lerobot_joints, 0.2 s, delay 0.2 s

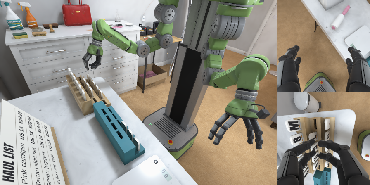R joints 20 -5 65 66 56 -136 -141, 556 -345 152, 33 -2 -94, -94 9 -33, 8, tips 18 -31 147, 18 -7 134, -18 -8 135, -18 -31 147. L joints 41 -26 75 83 133 131 -129, 421 489 187, 37 31 -88, 74 -67 8, 126, tips 18 74 147, 18 -74 147, -18 -74 147, -18 74 147. Torso joints 618. Base. Camera 895 496 611, -54 -59 -60, -77 64 6
{"right_j1.pos": 19.9, "right_j2.pos": -5.5, "right_j3.pos": 64.6, "right_j4.pos": 66.5, "right_j5.pos": 56.4, "right_j6.pos": -135.8, "right_j7.pos": -141.1, "right_grip.pos": 7, "right_thumb_x.pos": 18.4, "right_thumb_y.pos": -31.2, "right_thumb_z.pos": 146.9, "right_index_x.pos": 18.4, "right_index_y.pos": -6.8, "right_index_z.pos": 134.0, "right_middle_x.pos": -18.4, "right_middle_y.pos": -7.5, "right_middle_z.pos": 134.5, "right_ring_x.pos": -18.4, "right_ring_y.pos": -31.1, "right_ring_z.pos": 147.2, "left_j1.pos": 40.9, "left_j2.pos": -25.7, "left_j3.pos": 74.9, "left_j4.pos": 83.2, "left_j5.pos": 133.1, "left_j6.pos": 130.6, "left_j7.pos": -129.0, "left_grip.pos": 100, "left_thumb_x.pos": 18.4, "left_thumb_y.pos": 74.0, "left_thumb_z.pos": 146.6, "left_index_x.pos": 18.4, "left_index_y.pos": -74.1, "left_index_z.pos": 146.5, "left_middle_x.pos": -18.4, "left_middle_y.pos": -74.1, "left_middle_z.pos": 146.5, "left_ring_x.pos": -18.4, "left_ring_y.pos": 74.1, "left_ring_z.pos": 146.5, "t1.pos": 617.9, "forward.pos": 0.0, "left.pos": 0.0, "turn_left.pos": 0.0}

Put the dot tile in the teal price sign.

{"right_j1.pos": 25.4, "right_j2.pos": -2.2, "right_j3.pos": 62.6, "right_j4.pos": 64.3, "right_j5.pos": 57.4, "right_j6.pos": -135.6, "right_j7.pos": -145.9, "right_grip.pos": 7, "right_thumb_x.pos": 18.4, "right_thumb_y.pos": -31.0, "right_thumb_z.pos": 146.9, "right_index_x.pos": 18.4, "right_index_y.pos": -6.9, "right_index_z.pos": 134.0, "right_middle_x.pos": -18.4, "right_middle_y.pos": -7.3, "right_middle_z.pos": 134.7, "right_ring_x.pos": -18.4, "right_ring_y.pos": -31.6, "right_ring_z.pos": 147.5, "left_j1.pos": 40.9, "left_j2.pos": -25.7, "left_j3.pos": 74.9, "left_j4.pos": 83.2, "left_j5.pos": 133.0, "left_j6.pos": 130.6, "left_j7.pos": -129.0, "left_grip.pos": 100, "left_thumb_x.pos": 18.4, "left_thumb_y.pos": 74.0, "left_thumb_z.pos": 146.6, "left_index_x.pos": 18.4, "left_index_y.pos": -74.1, "left_index_z.pos": 146.5, "left_middle_x.pos": -18.4, "left_middle_y.pos": -74.1, "left_middle_z.pos": 146.5, "left_ring_x.pos": -18.4, "left_ring_y.pos": 74.1, "left_ring_z.pos": 146.5, "t1.pos": 617.9, "forward.pos": 0.0, "left.pos": 0.1, "turn_left.pos": 0.0}
